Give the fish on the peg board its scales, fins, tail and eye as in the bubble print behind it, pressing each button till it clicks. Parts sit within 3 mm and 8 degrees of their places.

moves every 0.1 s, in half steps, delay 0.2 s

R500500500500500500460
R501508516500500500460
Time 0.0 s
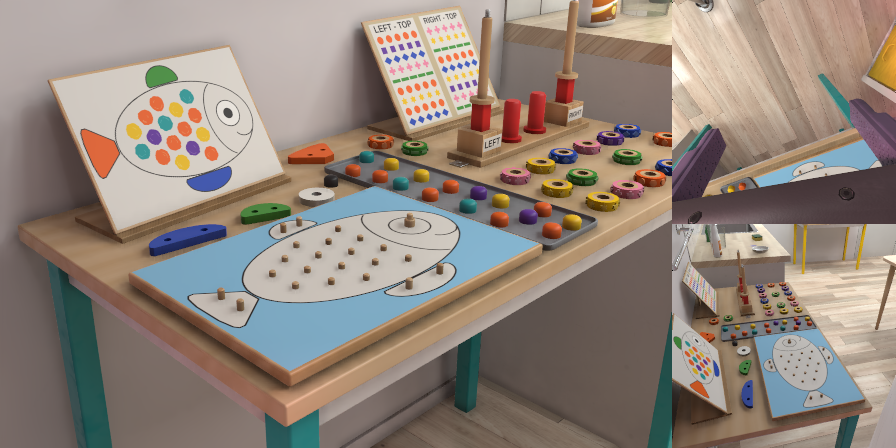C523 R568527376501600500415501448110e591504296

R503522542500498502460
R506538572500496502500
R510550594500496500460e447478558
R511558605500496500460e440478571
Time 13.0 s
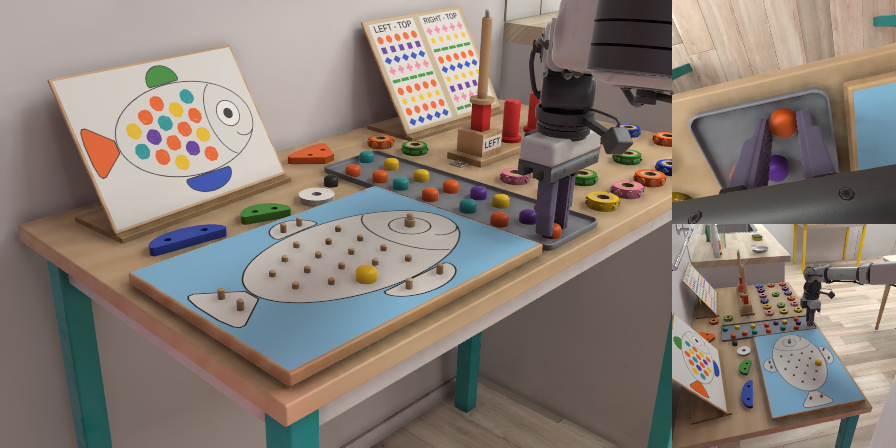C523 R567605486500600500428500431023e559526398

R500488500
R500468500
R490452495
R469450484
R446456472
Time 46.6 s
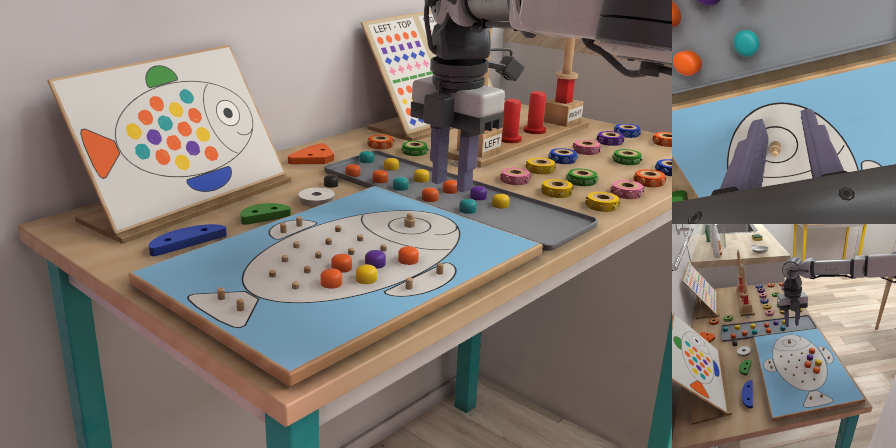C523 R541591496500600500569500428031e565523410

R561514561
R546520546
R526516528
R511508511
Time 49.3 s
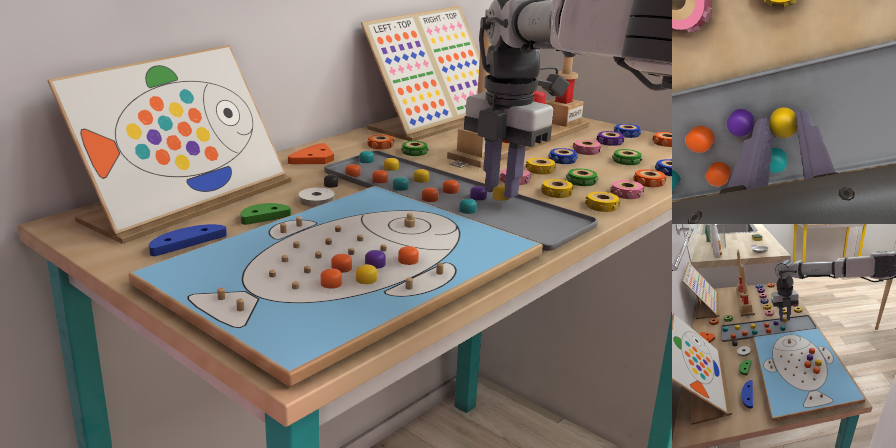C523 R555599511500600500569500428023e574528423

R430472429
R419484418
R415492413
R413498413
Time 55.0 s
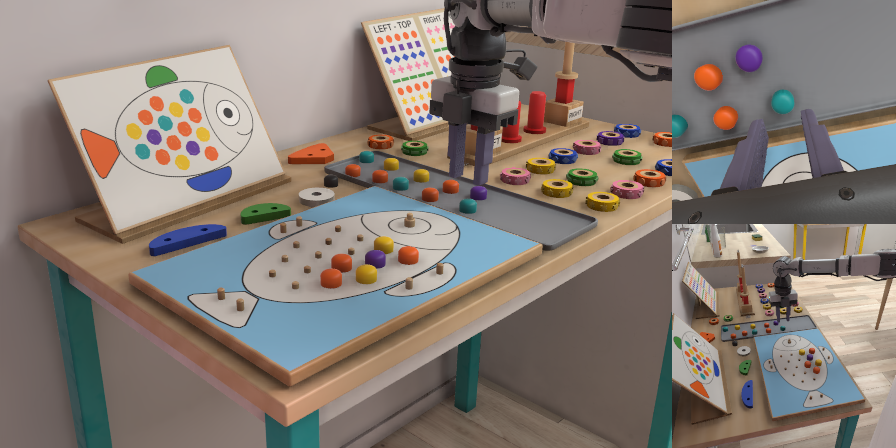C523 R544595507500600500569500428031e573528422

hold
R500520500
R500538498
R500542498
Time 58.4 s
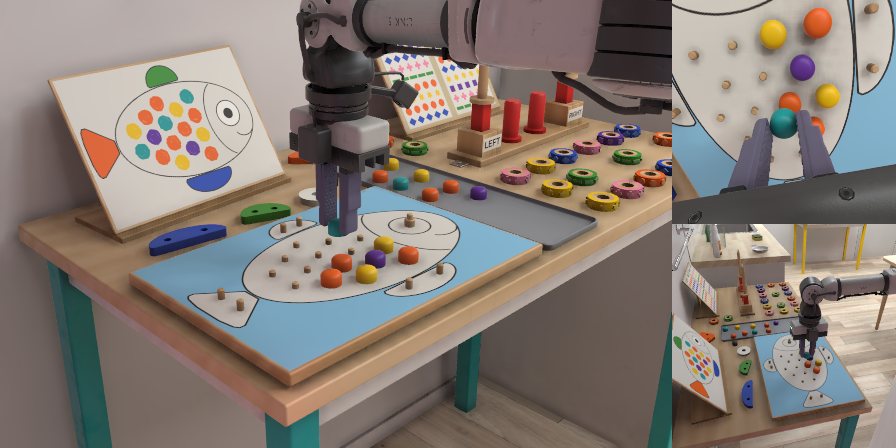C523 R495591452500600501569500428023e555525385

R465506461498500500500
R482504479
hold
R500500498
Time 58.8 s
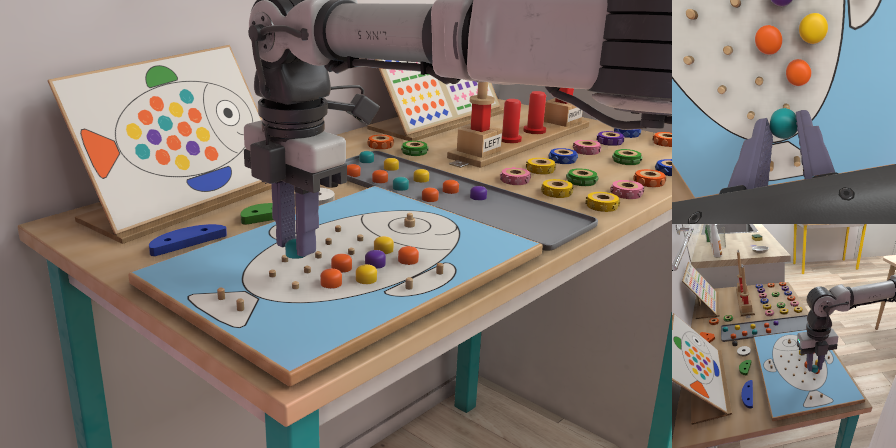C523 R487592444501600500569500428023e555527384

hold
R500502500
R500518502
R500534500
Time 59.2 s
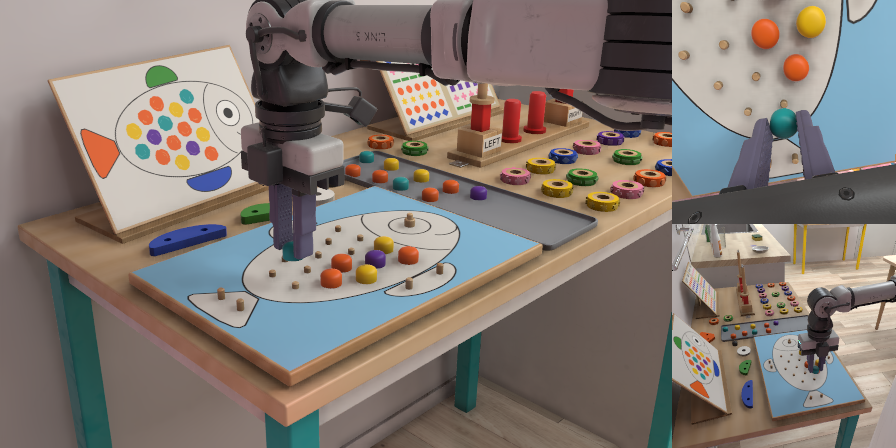C523 R487592443500600500569500428023e555527384

R500536500
R500528500
R500518502
R500514500
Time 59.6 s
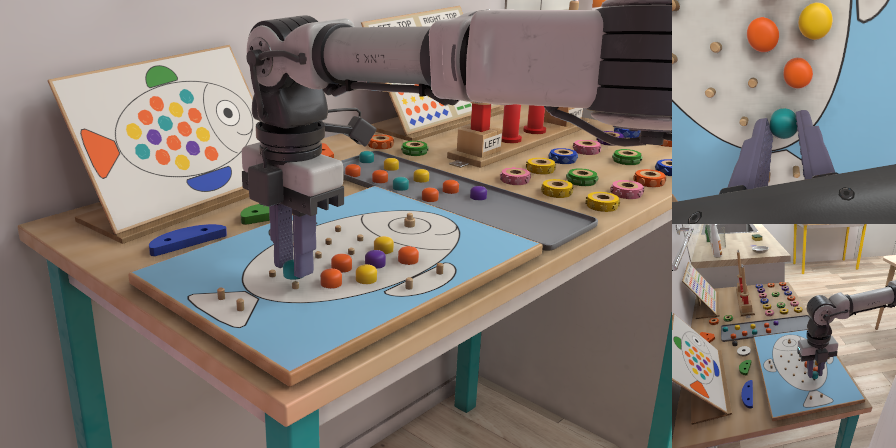C523 R487599443500600500569500428023e555530385

R500512500
R500514500
R500516500
R500514500
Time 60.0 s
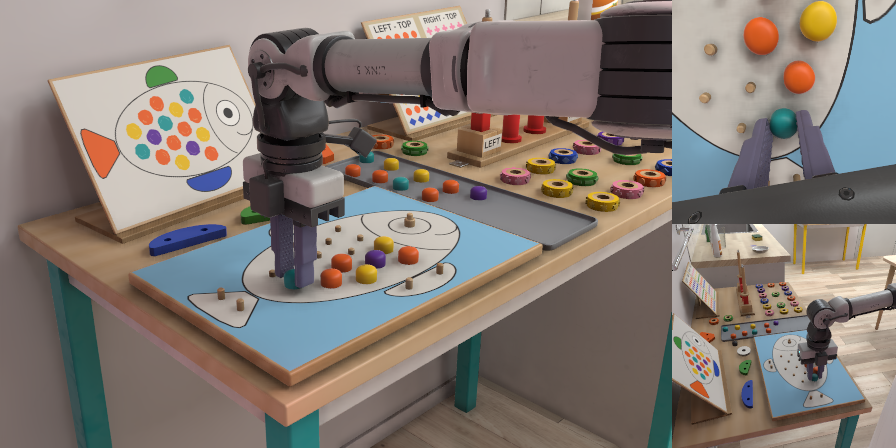C523 R487601443500600500569500428023e555532385

R500516500
hold
hold
R498502500
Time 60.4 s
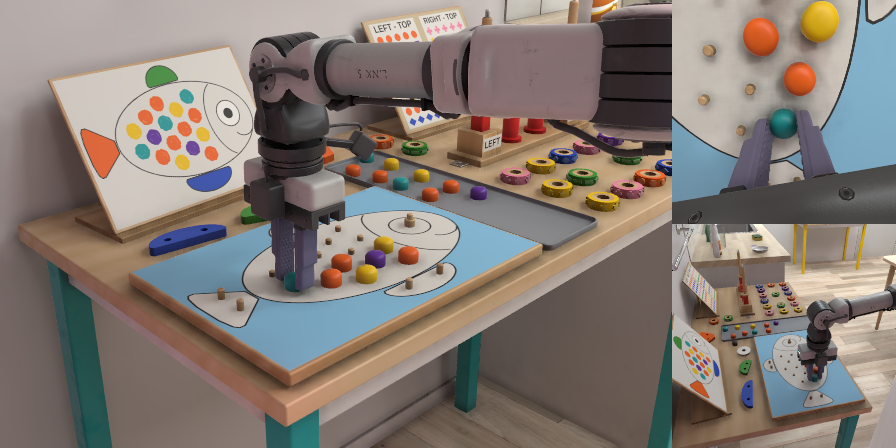C523 R488601443500600500569500428023e555532385

hold
hold
hold
R500500500500500500500
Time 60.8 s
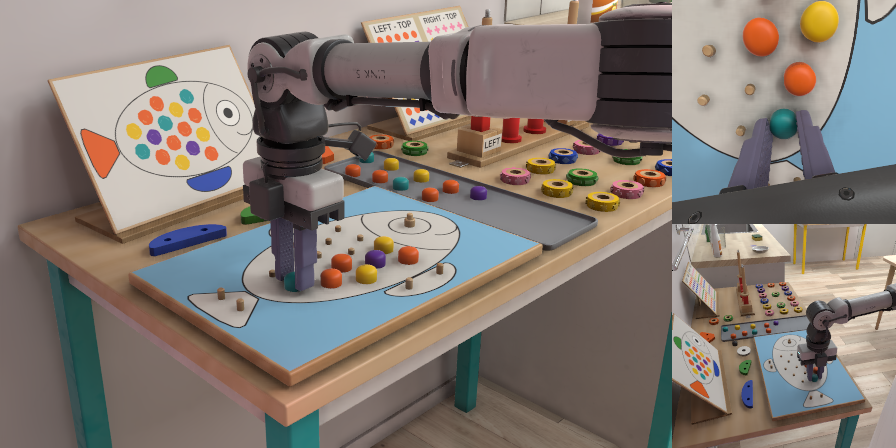C523 R488601443501600500569500428023e555532385

hold
hold
hold
R500500500500500500510
R500500500500500500508
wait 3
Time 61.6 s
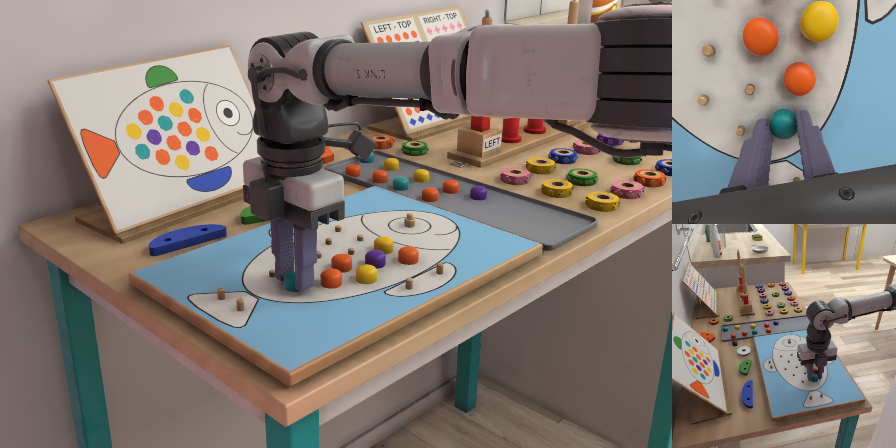C523 R488601443501600500569500428023e555532385

hold
R500498500
R500484500
R496474504500500502500
R483482517
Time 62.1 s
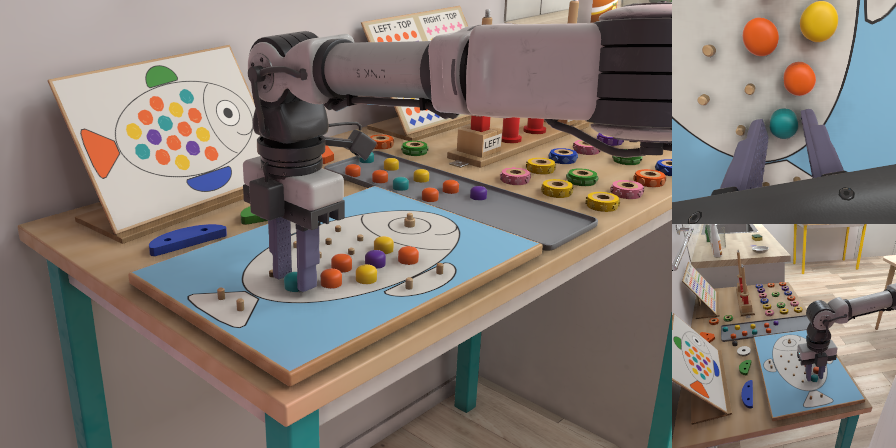C523 R488600443501600500569500428031e555531385

R476496526
R486508519
R496512506
R498514498
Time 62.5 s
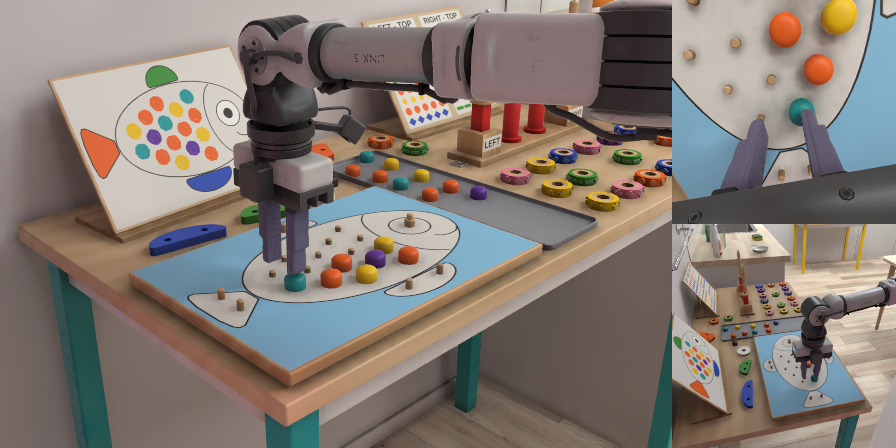C523 R484599447500600500569500428031e558532396

R500518500
R500524500
R500530500
hold
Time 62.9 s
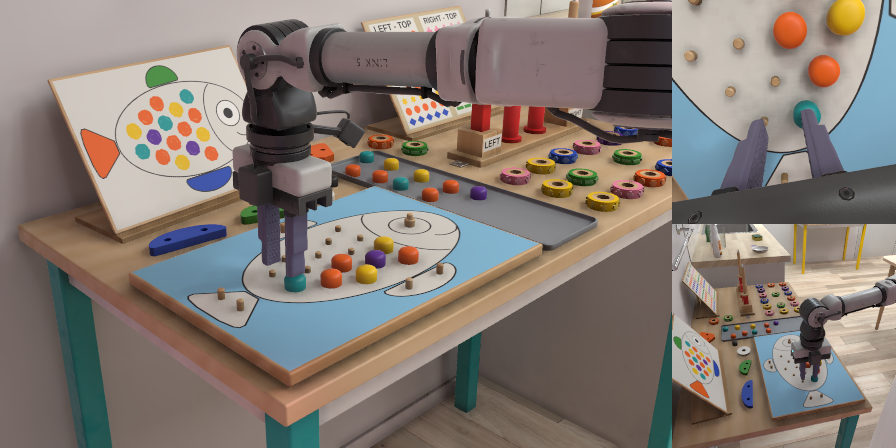C523 R484599447500600500569500428031e559533397

hold
R498506498
R502484498
R518466497
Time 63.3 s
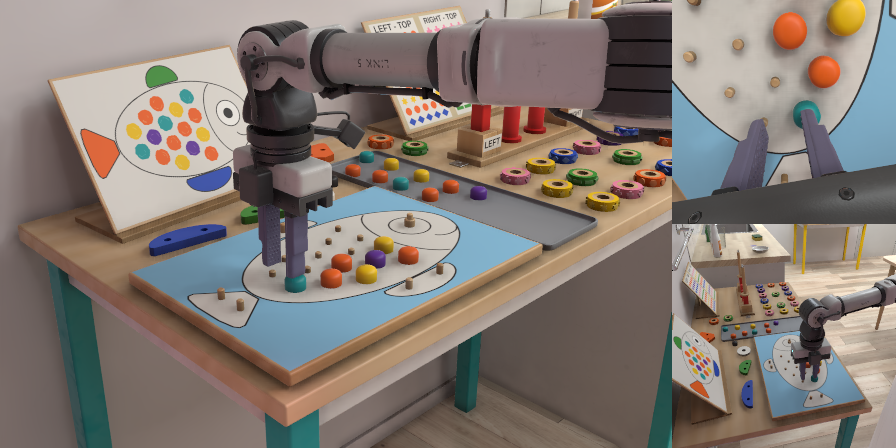C523 R484599447500600500569500428031e559533397

R539458491
R563470485
R581484481
R595492480502500498500
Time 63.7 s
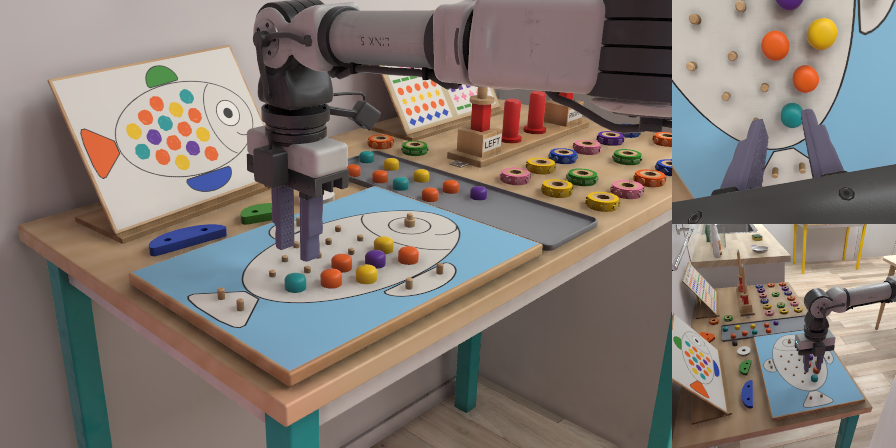C523 R492592445499600500569500428031e554526381

R601496478
R595500478
R585500481
R567500487
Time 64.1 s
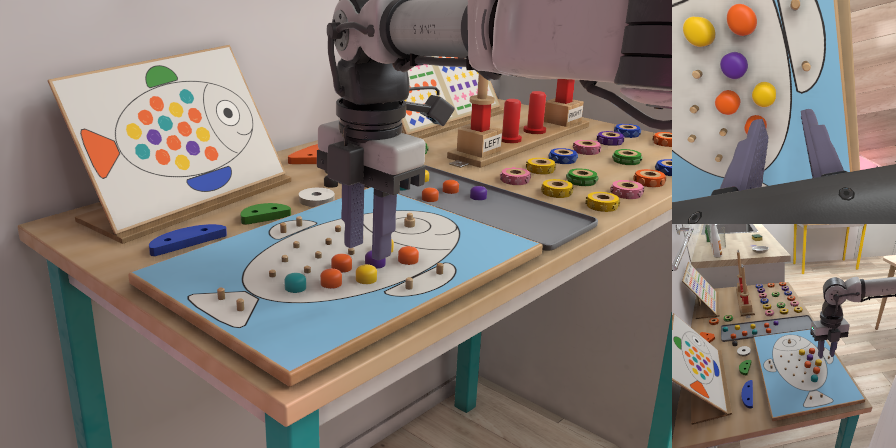C523 R512591441499600500569501428031e554520362

R549500490
R528502494
hold
hold
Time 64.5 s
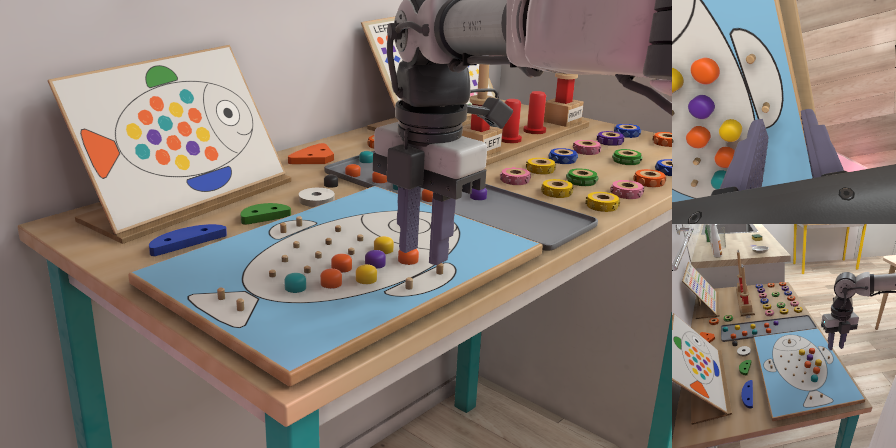C523 R523591439500600500569500428031e554518356

hold
hold
B504498504
B511493511
B520487519
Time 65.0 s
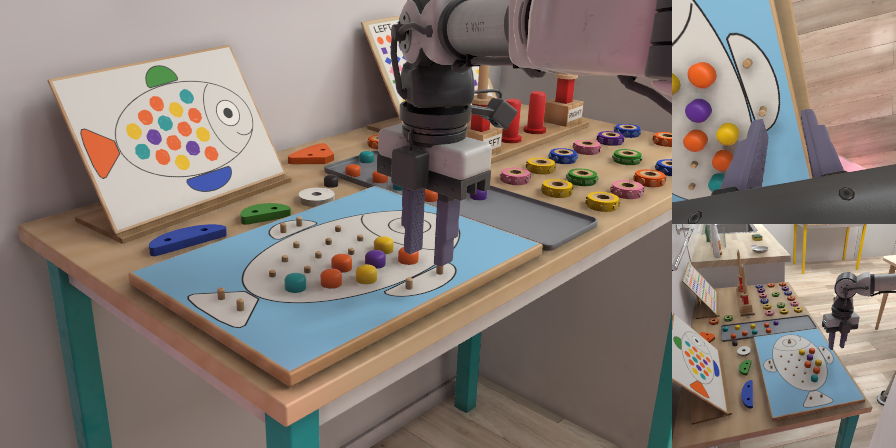C523 R522591439500600500569500428031e554518356

B528482527
B536478534
B543474541
B549471546
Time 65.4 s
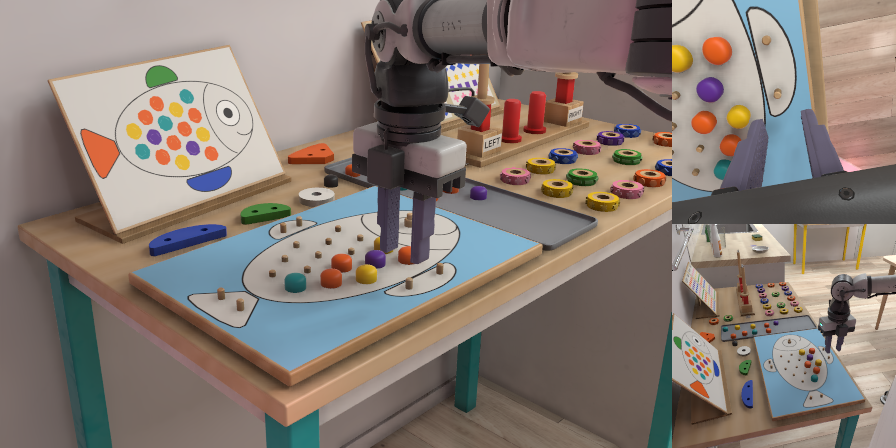C523 R513591440500600500575500433031e551518360

B553468550
R500500500 B557467554
B559466556
B560465556
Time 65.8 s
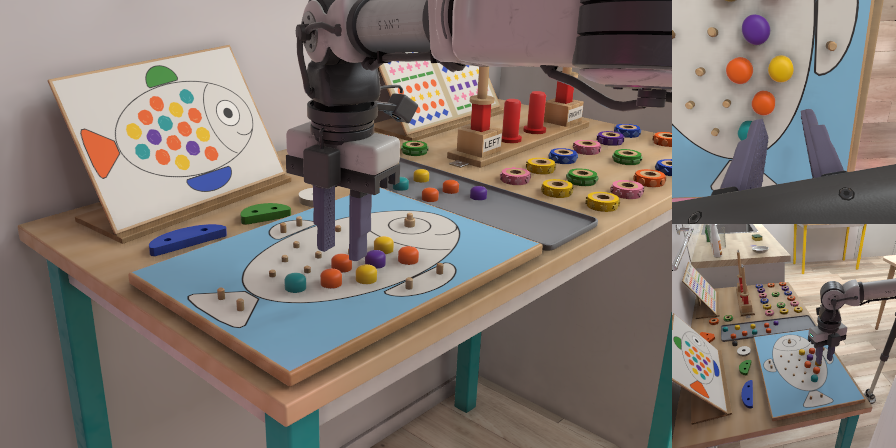C523 R495591441500600500584500445031e544518368

B558465555
B556467554
B553469551
B549472546
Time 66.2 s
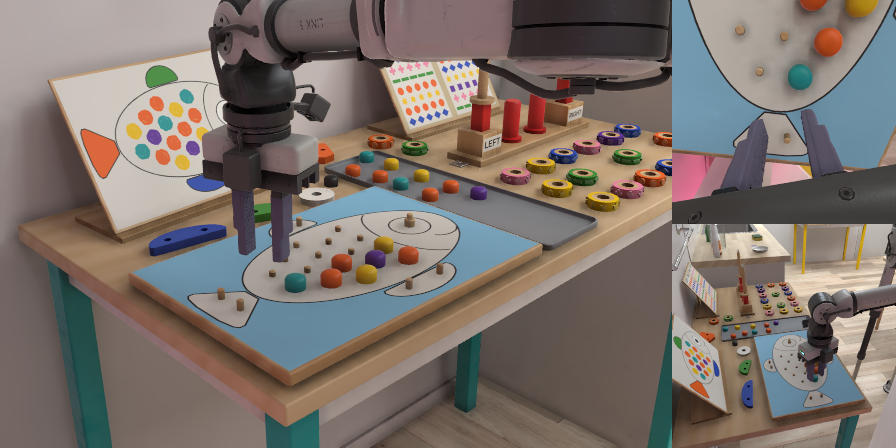C523 R475591439500600500592500460031e536518374

B543475540
B536478534
B528482527
B519487520
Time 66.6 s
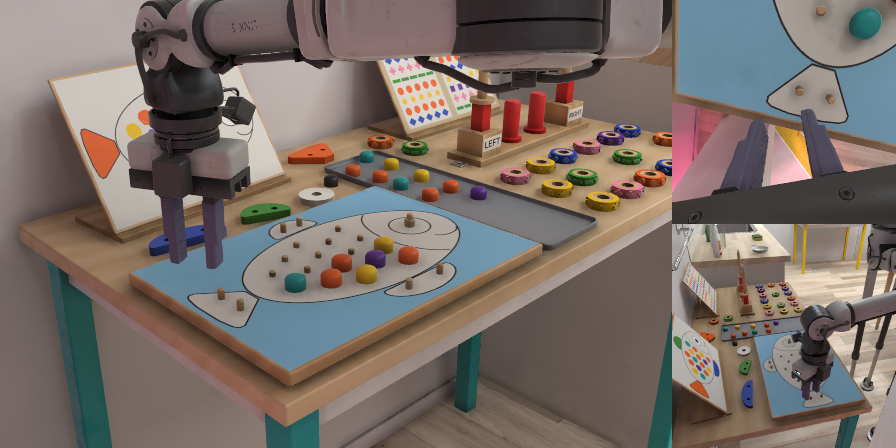C523 R460592435500600500596500472031e528518379

B511493511
hold
hold
hold
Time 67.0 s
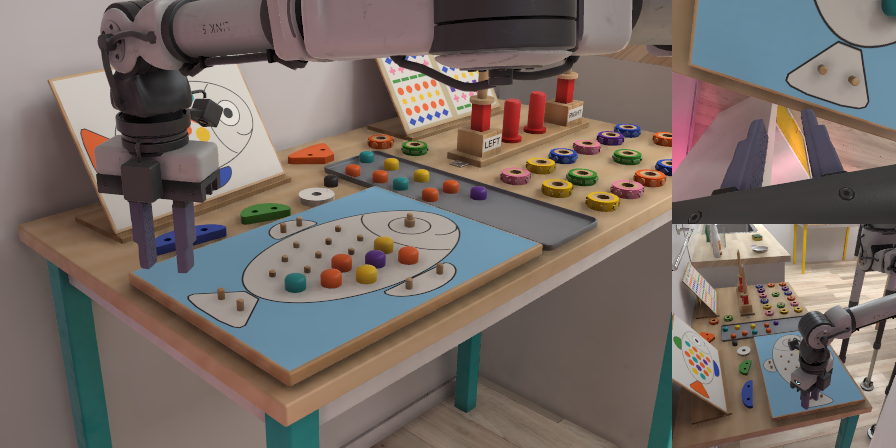C523 R456592433500600500597500475031e526518380

hold
hold
R519500516
R541502537
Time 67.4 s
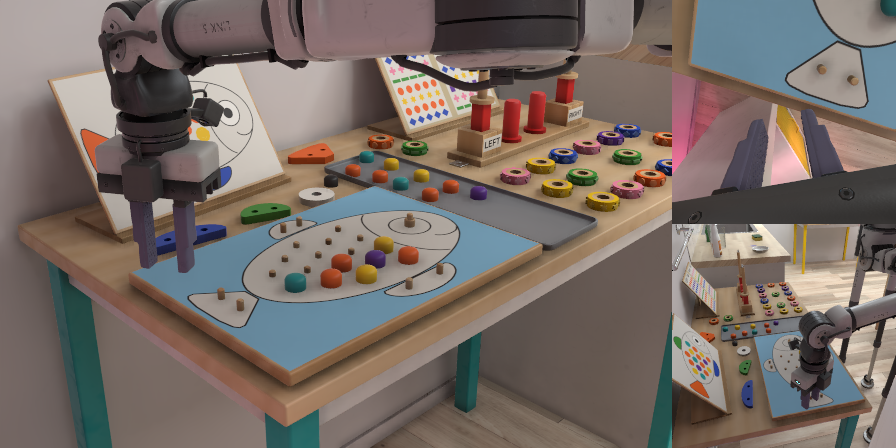C523 R456591433500600500597500475031e526518380

R561502555
R576504568
R587502577502502500500
R591502581
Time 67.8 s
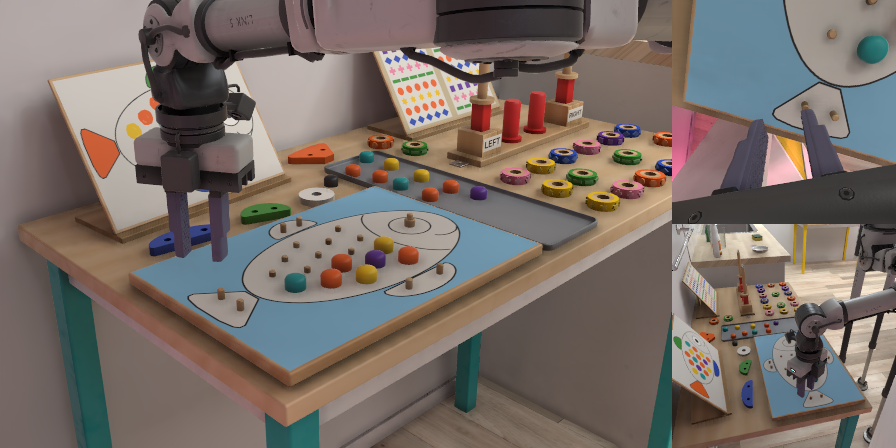C523 R468592444500600500597500475031e527516379

R591504581
R591504583
R593504583
R593502583500502498500
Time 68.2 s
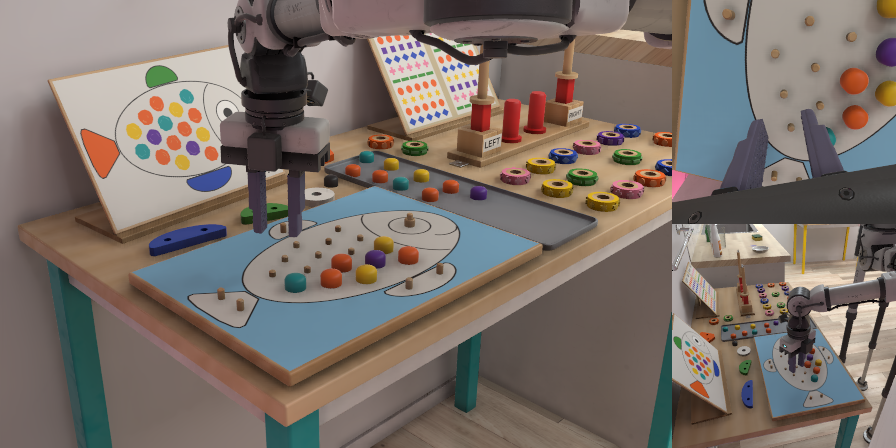C523 R487593462500600500597500474031e525513383

R591502583
R591504583
R593504581
R593504581502502500500
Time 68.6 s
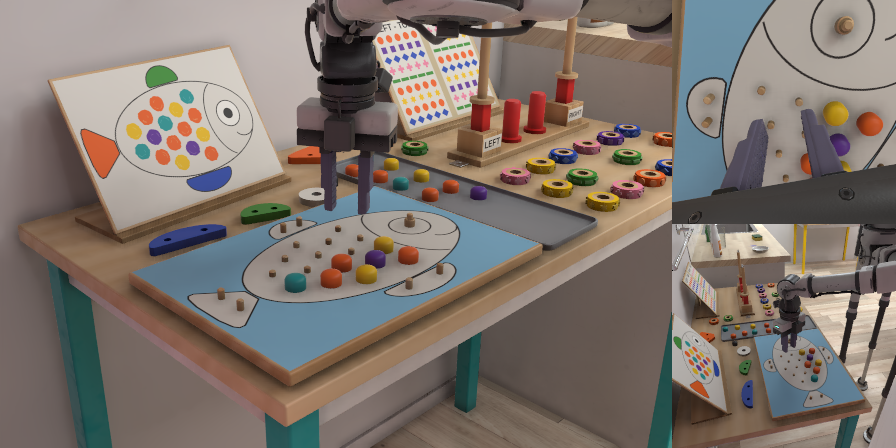C523 R507594480500600499596500474031e518512394

R591504581
R593504583
R593504583
R591502581
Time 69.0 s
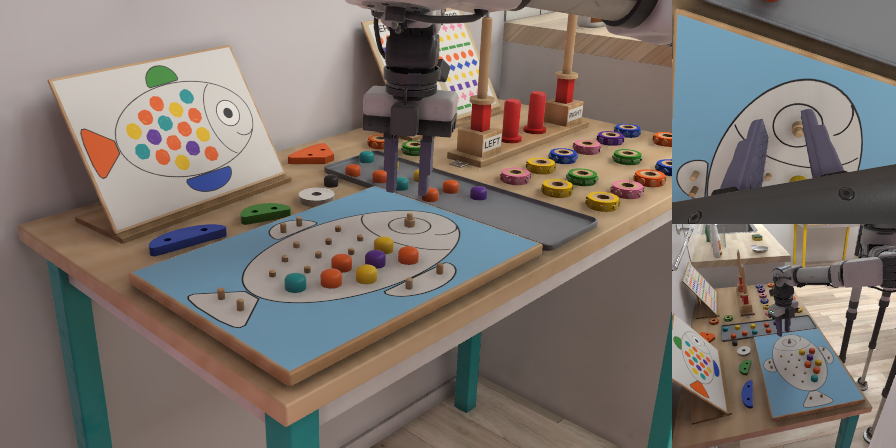C523 R526594498499600500596500473031e511513413

R582502574
R571502564502502498500
R556504550
R541502537
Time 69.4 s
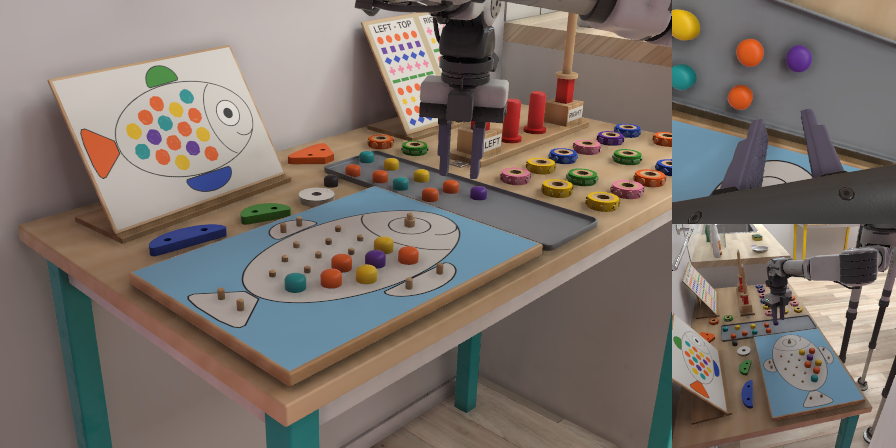C523 R544595514500600500596500472031e508514435

R522500520500500500500
hold
hold
hold
